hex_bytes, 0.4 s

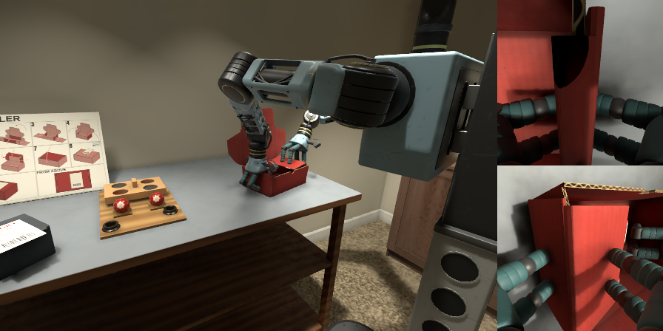R 178 319 1019, -42 81 -41, -59 -58 -56, 55, tips 18 -36 125, 19 35 125, -19 34 124, -19 -36 124. L 38 383 888, 0 100 1, -72 0 -70, 7, tips 19 11 107, 19 -13 106, -19 -12 106, -19 10 105. Base. Camera 385, 1 30 95, 100 -2 0

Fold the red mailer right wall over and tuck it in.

7FB7A88A9B897FB7FB891800800800800800800800800800800800800800800800800800800F738008008008008147FD8008008008007E97F4800800800
